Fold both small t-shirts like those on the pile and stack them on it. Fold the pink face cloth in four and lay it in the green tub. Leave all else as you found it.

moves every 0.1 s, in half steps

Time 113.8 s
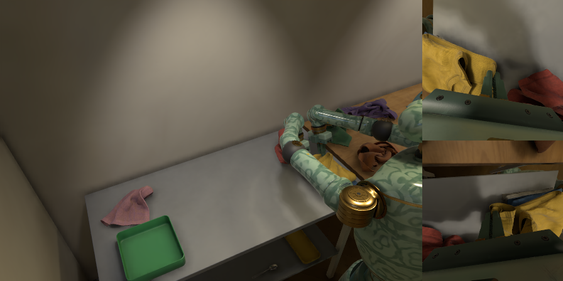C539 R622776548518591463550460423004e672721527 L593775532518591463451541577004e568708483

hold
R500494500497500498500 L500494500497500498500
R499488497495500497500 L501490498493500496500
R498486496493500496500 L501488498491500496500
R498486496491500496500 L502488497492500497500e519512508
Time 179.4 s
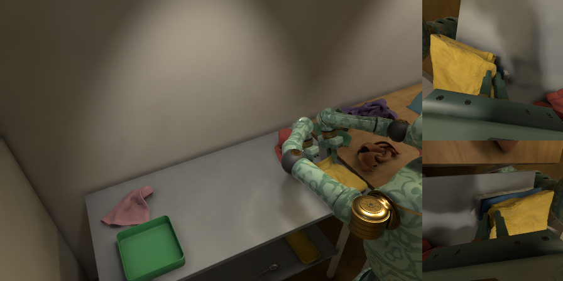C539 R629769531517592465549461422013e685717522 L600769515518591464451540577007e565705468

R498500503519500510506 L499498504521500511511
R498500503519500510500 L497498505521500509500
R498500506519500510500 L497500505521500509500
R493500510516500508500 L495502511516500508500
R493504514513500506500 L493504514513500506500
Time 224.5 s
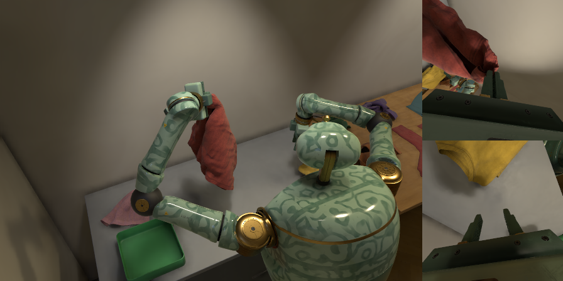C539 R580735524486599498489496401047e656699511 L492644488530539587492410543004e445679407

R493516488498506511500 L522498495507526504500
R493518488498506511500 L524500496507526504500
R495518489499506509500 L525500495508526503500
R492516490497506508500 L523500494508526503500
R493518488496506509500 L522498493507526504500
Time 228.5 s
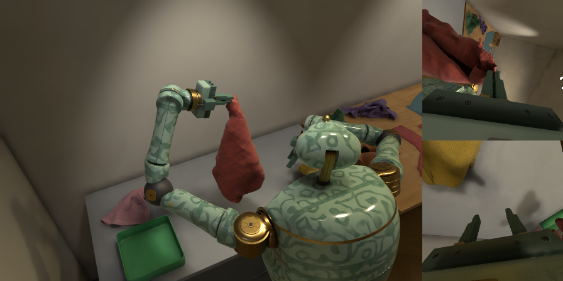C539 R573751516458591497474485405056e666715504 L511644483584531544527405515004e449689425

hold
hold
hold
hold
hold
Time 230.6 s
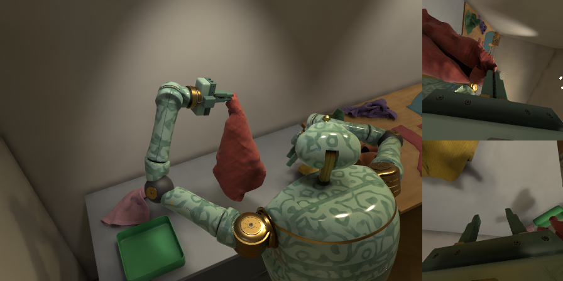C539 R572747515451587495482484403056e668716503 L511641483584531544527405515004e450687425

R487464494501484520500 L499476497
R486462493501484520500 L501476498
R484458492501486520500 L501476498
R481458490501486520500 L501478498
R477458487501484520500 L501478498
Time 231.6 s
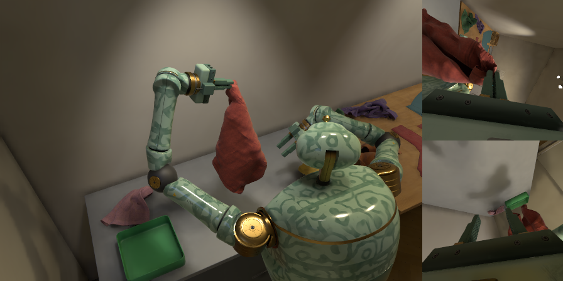C539 R560728509427565479514485402056e665718504 L511629483584531544527405515004e454677428

R463472476501486520500 L499476497
R463474476501484520500 L501476498
R463476476501484520500 L502476497
R465480477501486520500 L501476498
R465482477501486520500 L498476499
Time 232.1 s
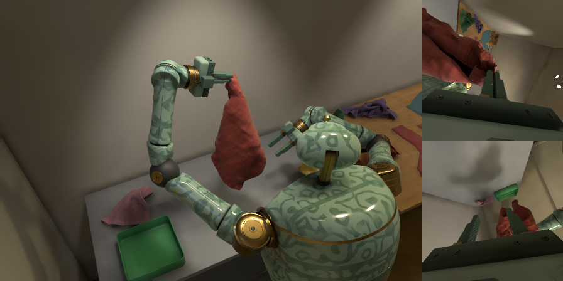C539 R550721503420552470530490405059e658723505 L511624483584531544527405515004e457672429

R467484478501486520500e467534500 L501478498
R468486479501486520500 L501478498
R473490480501486520500 L501476498
R476490482501484520500 L501476498
R480490482501486517500 L501478498e515486510
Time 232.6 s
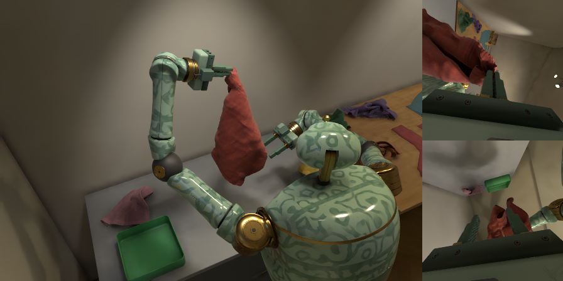C539 R543718498417538459543498410059e650731505 L511618483584531544527405515004e459667429

R488494490500492512500 L501486498
hold
R499498497
hold
hold
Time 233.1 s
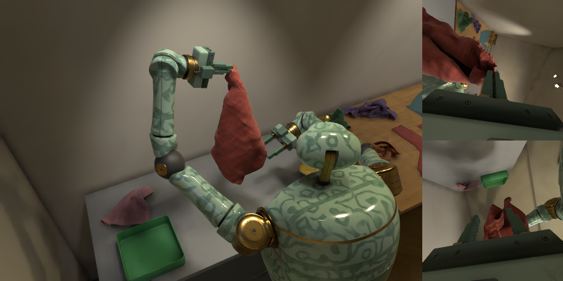C539 R541718497417534456546500411059e648733505 L511616483584531545527405515004e461666430

hold
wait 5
Re514474507
Re525452514
Re529444514
Re523448513
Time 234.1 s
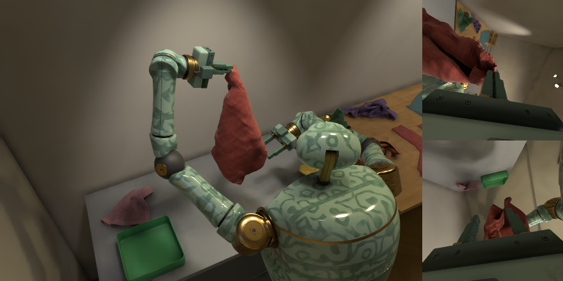C539 R541718497417534456546500411059e652726507 L511616483584531545527405515004e461666430

Re519452510
hold
hold
R501500498
hold
hold
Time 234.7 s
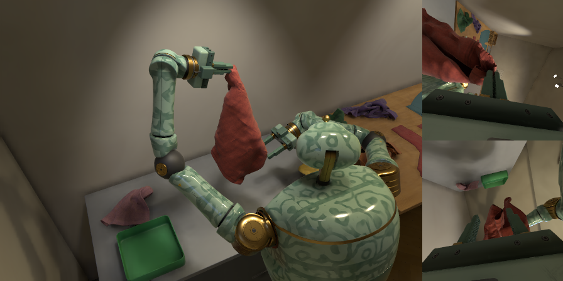C539 R541718497417534456546500411059e655720508 L511616483584531545527405515004e461666430

R495502489498508506500
R490502479496518514500
R484504473495522518500
R479504470495522518497e514512490
R473504468495522516500e505506496
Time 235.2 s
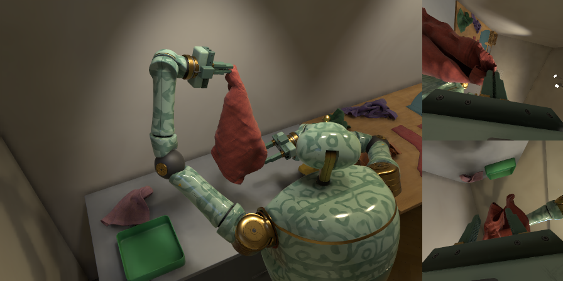C539 R537719491407522470532502405056e658724505 L511616483584531545527405515004e461666430

R469502470495522516500
R464504471495522518500
R458502473495520518500
R452500478496518517500
R454498489497518515497
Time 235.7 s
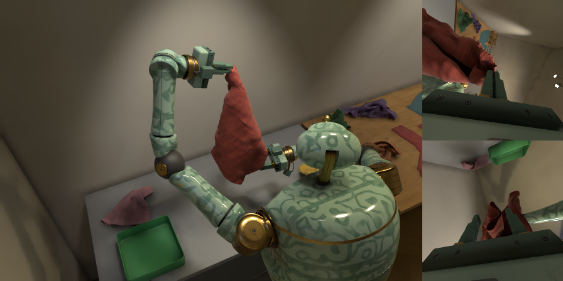C539 R526720485401507485515501401056e650735503 L511616483584531545527405515004e461666430

R471498497498514511500
hold
R500498500500502500500
hold
hold
R500500500
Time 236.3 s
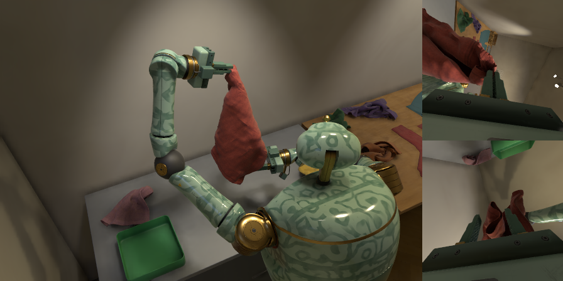C539 R523719485401504490510500401053e645743499 L511616483584531545527405515004e461666430

hold
hold
hold
R486500496
R471500493
R462500489
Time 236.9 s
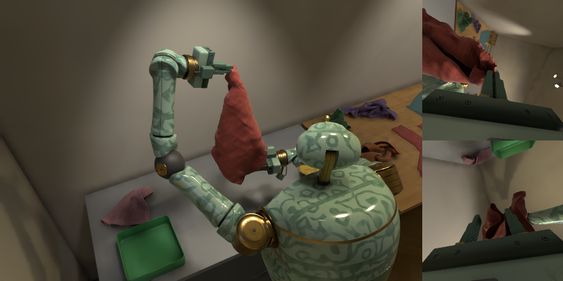C539 R519720484401504490510500401053e642745499 L511616483584531545527405515004e461666430

R463500490
R463500490
R465502491
R469500492
R474500495
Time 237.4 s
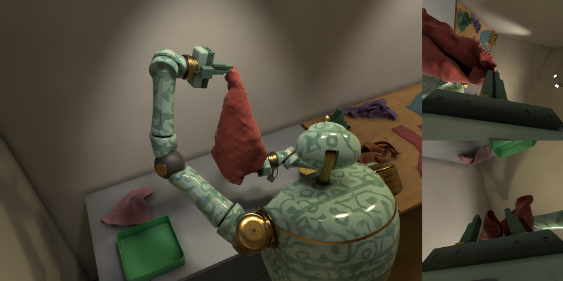C539 R510720482401504490510500401053e631747498 L511616483584531545527405515004e461666430

hold
hold
R501498498
R501498498500500500490
hold
hold
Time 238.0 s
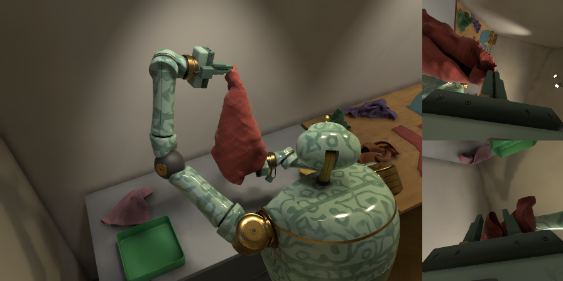C539 R509720482401504490510500401043e629748498 L511616483584531545527405515004e461666430

hold
R500500500500500500489
hold
hold
hold
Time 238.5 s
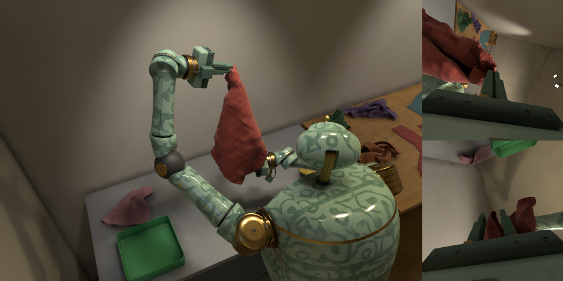C539 R509720482401504490510500401032e629747498 L511616483584531545527405515004e461666430

R501498498500500500490
hold
R501498498500500500497
hold
R501500498500500500492
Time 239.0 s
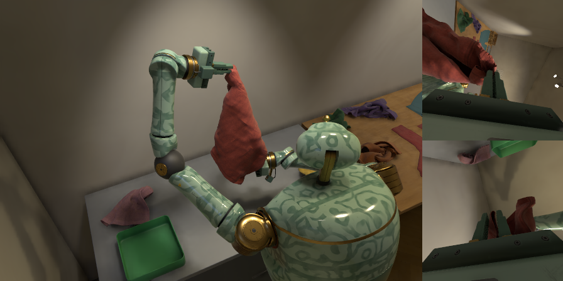C539 R509720482401504490510500401011e629747498 L511616483584531545527405515004e461666430

hold
hold
R500498500
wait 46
R501500498502500501494
R501500498502500501494
R501500498500500500495
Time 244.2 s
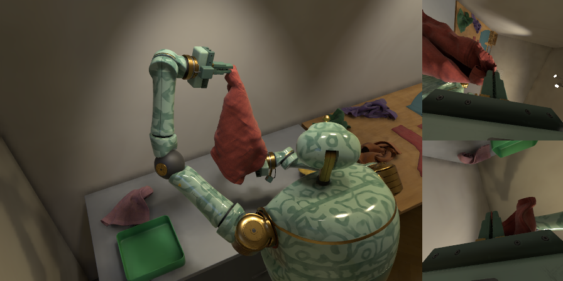C539 R509720482401503490510500401003e629748498 L511616483584531545527405515004e461666430

hold
hold
hold
hold
hold
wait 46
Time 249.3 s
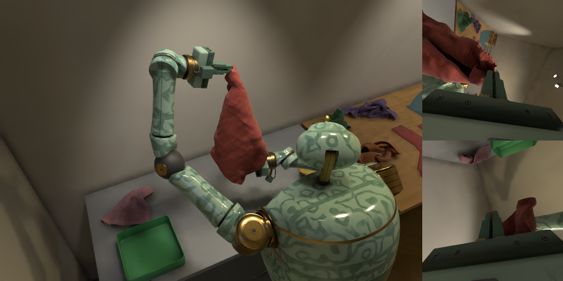C539 R509720482401504490510500401003e629748498 L511616483584531545527405515004e461666430

R507500504501496498500 L494500498503500499500
R514500512503494495500 L484504499506500502500
R518500517504492493500 L478506497507498504500
R520500518504490493500 L478506497507498504500
R521500519505490496500 L478506497507498504500
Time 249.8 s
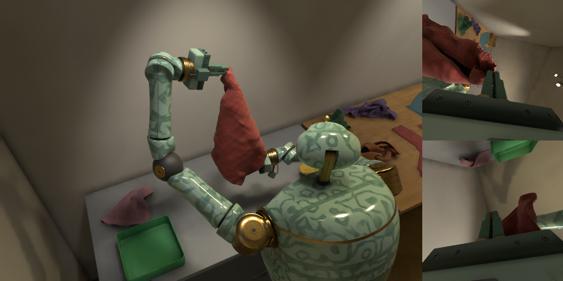C539 R512720485402508484516502401003e634739504 L507617482583531547529405511004e459667429

R523500520506490494500 L477508499507498504500
R523500520506490494500 L475508498507498504500
R523498520508488496500 L473508497507498504500
R525496521509490494500e529418521 L473510497508498505500
R527494525511490495500e527446510 L472512499508498505500
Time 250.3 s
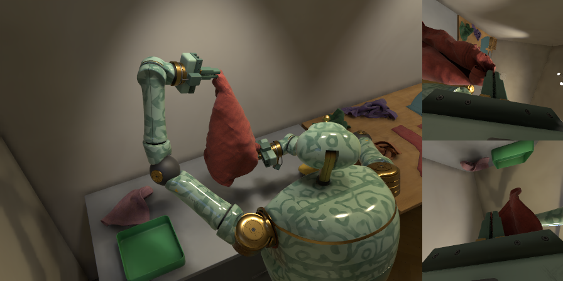C539 R518720490404513476525507403003e643720511 L500620482581531550533406506004e457670428

R525494524511490495500 L472512499508498505500
R525494524512488496500 L472514499508498505500
R526490522514488497500 L472516499508498505500
R526490522516488498500 L471516497508498505500
R526486522516488498500 L469516499510498507500
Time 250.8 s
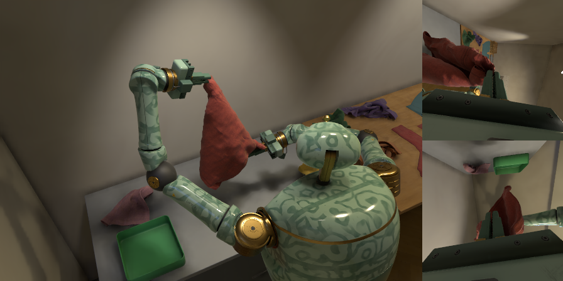C539 R525718497407520469534517408003e647720510 L493624482579531554537407499004e454674425

R527486525517490499500 L471518500509498508500
R526484526519490500500 L471520500509496508500
R526482526519490500500 L472522499509496508500
R524480525521488502500 L469522499510498507500
R524478525522490503500 L470522502510498507500
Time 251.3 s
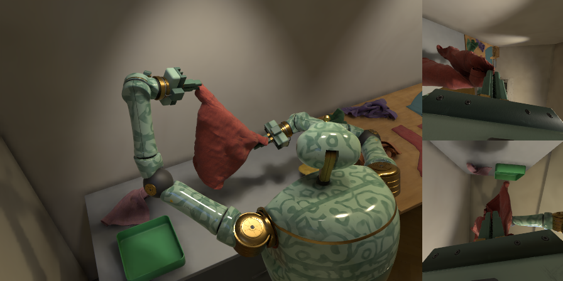C539 R532714504410525464543532416003e650719510 L485629483575531558543410492004e451679423

R523478527524490504500 L472524503509498508500
R523474527524490504500 L473524501509496508500
R523474527526490505500 L474524500509496508500
R521472526527490506500 L475524502509498508500
R521470526527490506500e502480504 L476526504509498508500
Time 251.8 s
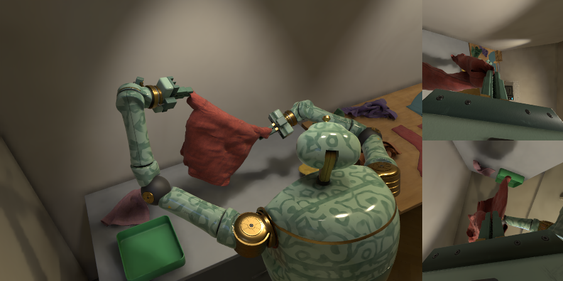C539 R538708511412530462548552429003e650716510 L477636483571531563549414486004e448685421

R521470526529490507500e502478504 L476526504509498508500
R520470525529492507500 L475524502509496508500
R518466524529492510500 L476524504508496510500
R516464523529492510500 L479526503508498510500
R516464523532492509500 L481524504508498510500
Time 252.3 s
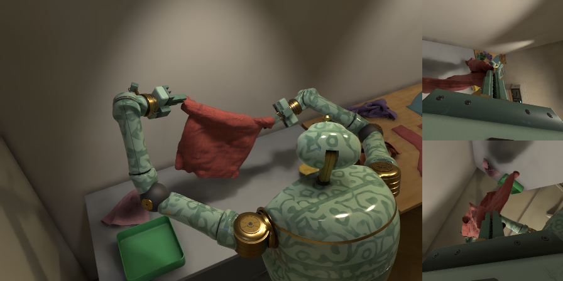C539 R543700518413534464549571450003e650712511 L471643485567531567556420481004e447691419

R515464522532492509500 L481524504509498508500
R513464520532492509500 L482524505509496508500
R512464522533492512500 L484526506508496510500
R511462519533492512500 L484524506508498510500
R511462519532492509500 L487524506506498509500
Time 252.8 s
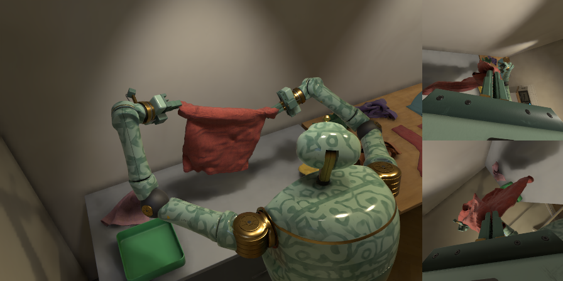C539 R546690524412536468544587477003e649708512 L466650487563531571563426476004e446697419

R510462518534494510500 L487524506506498509500
R508460517534494510500 L488522507506498509500
R506462516534494510500 L490522508507498507500
R505462515532494509500e493480503 L493522507507498507500
R505466515532496509500e495480504 L493522507507498507500
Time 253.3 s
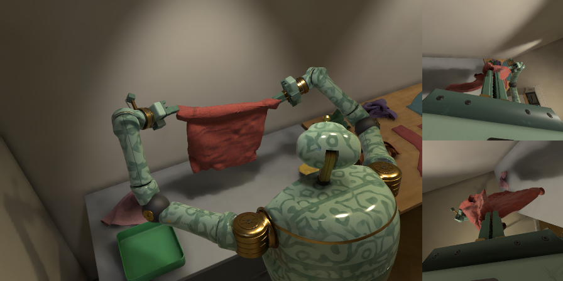C539 R548681528411538474537593507003e646704513 L463656489560531574568432473004e446703418

R503466514532496509500 L493520507504498508500
R503466514532496509500 L495518508504498508500
R502466511531496508500 L496518507504498508500
R502468511532496506500 L496518507504498508500
R501468510530496505500 L496516507506498506500
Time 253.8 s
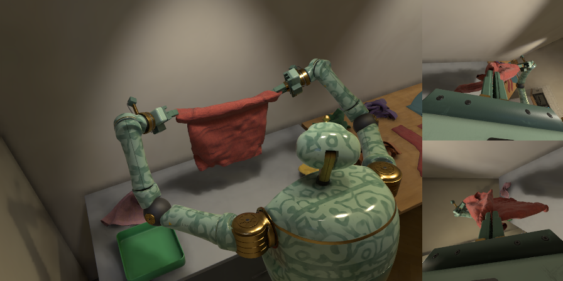C539 R548672532409538481530589534003e644700514 L462662491556531577573438472004e447708419

R501470510527496506500 L497514508506498506500
R501472510527498506500 L498516506504498505500
R500476507526498505500 L499512504503498507500
R501484503517498504500 L501508503
L500502500
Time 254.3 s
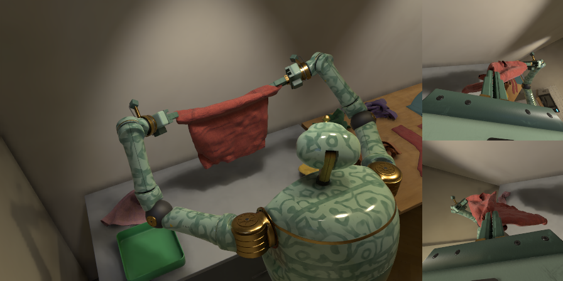C539 R548666534408538487525580554003e641698514 L461665493554531578576442471004e447712419

hold
hold
hold
hold
R503498499
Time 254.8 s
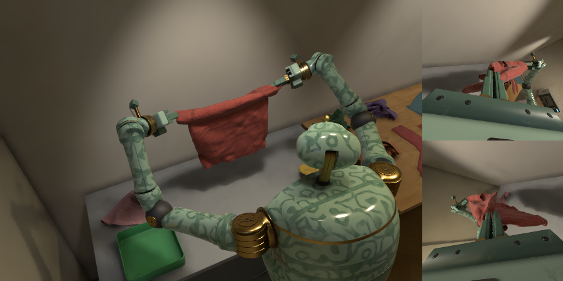C539 R548666534408537487525580554003e641698514 L461665493554531578576442471004e447712419

hold
hold
hold
hold
hold
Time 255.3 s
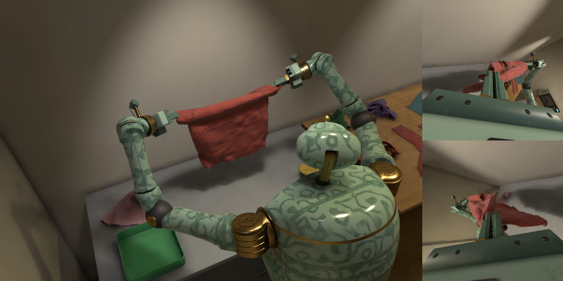C539 R548666534408537487525580554003e641698514 L461665493554531578576442471004e447712419

hold
hold
R506506487493500496500 L505506489497502498500
R513512477488498492500 L510512478492504495500
R515518469487496491500 L515518469487506494500
R515520469487498491500 L515520469487506494500
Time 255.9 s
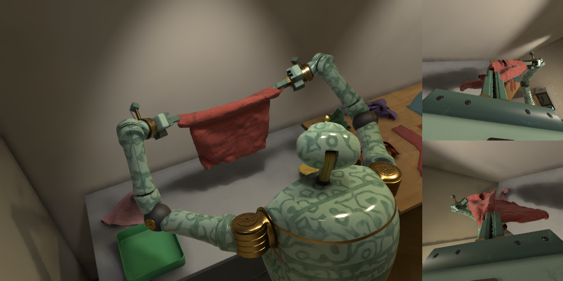C539 R550668531410540484528583549003e643698514 L463668489556533576574439472004e446712416

R516522468488498490500 L515520469487506494500
R516522468488498490500 L514520468487506494500
R517524466488498490500 L516524465486504496500
R517526463488498490500 L516526465486504496500
R517528463488498490500 L517526463486504496500
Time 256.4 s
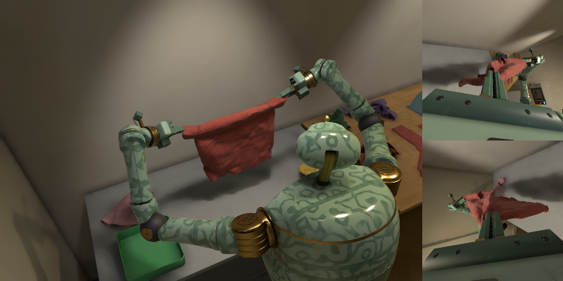C539 R554675522414546478535585540003e649700513 L467674481561539569570432477004e444714408

R517530463489498491500e530504491 L517528463486504496500
R520532463489500491500 L517530463488504497500
R521532461488500490500 L518532462488504497500
R518534462489500488500 L518534462488504497500
R518536462490500489500 L515538462488504497500
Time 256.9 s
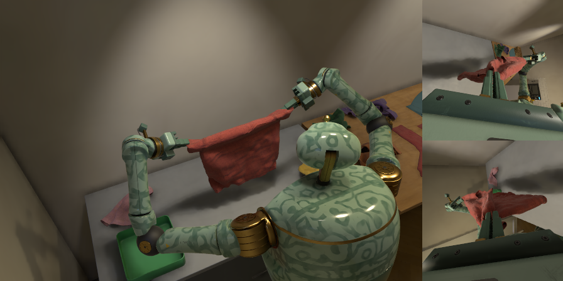C539 R559683513418551473542585531003e657702510 L471682472564544563566427483004e443717397

R518540462490500489500 L515540462488504497500
R518540462489500491500 L517540463487502498500
R519542464490502489500 L517542463487502498500
R519544464492502490500 L517544463487502498500
R516548465492502490500 L516550465487502498500
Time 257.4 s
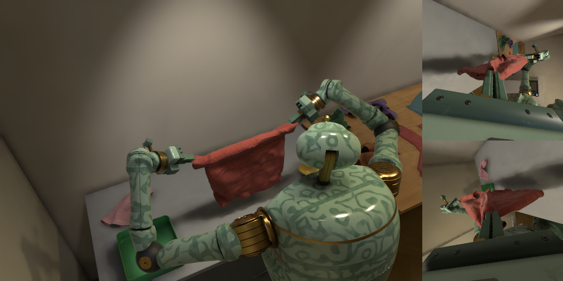C539 R563694503422555470550583523003e664705507 L475693463566549556564424490004e444722385

R515552467490502489500 L514552468487502498500
R513554473490502489500 L511554472487502498500
R513558477492502490500 L510558478488500500500
R509560482492502490500 L508560484488500500500
R507562490493502488500 L505562489488500500500
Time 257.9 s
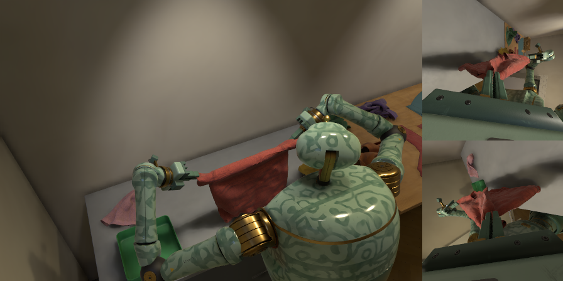C539 R566709497427560468558580516003e669710503 L478708456567554551563423498004e447730378

R501562498493504488500 L499562497487500501500
R496562507494504491500e503516495 L496564507487500501500
R493560514494504491500 L492560516488500500500
R492558523495504489500 L487558523490498501500
R487554530495506489500 L484554528489498502500
